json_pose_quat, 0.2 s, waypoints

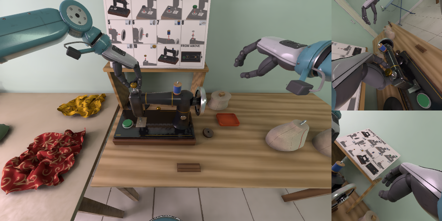R 535 -235 367, 55 18 -82, 78 25 58, 22, tips 15 28 124, 23 65 126, 7 65 125. L 571 133 283, 0 1 -100, -14 99 1, 8, tips 17 -39 121, 24 -76 127, 5 -49 119. Base. Head 0 46. Camera 186 1 541, 70 0 -72, 0 -100 0
{"right": {"position": [0.535, -0.235, 0.367], "rotation": [0.177, 0.560, 0.771, 0.246], "gripper": 0.022, "thumb": [0.015, 0.028, 0.124], "index": [0.023, 0.065, 0.126], "middle": [0.007, 0.065, 0.125]}, "left": {"position": [0.571, 0.133, 0.283], "rotation": [0.001, 0.068, -0.998, -0.005], "gripper": 0.008, "thumb": [0.017, -0.039, 0.121], "index": [0.024, -0.076, 0.127], "middle": [0.005, -0.049, 0.119]}, "base": [0.000, 0.000, 0.000], "head": [0.001, 0.799]}

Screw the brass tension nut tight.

{"right": {"position": [0.532, -0.236, 0.368], "rotation": [0.178, 0.560, 0.771, 0.247]}, "left": {"position": [0.566, 0.124, 0.287], "rotation": [0.002, 0.061, -0.998, -0.001], "gripper": 0.043, "thumb": [0.015, -0.021, 0.125], "index": [0.024, -0.074, 0.125], "middle": [0.008, -0.085, 0.124]}, "base": [0.000, 0.000, -0.001]}
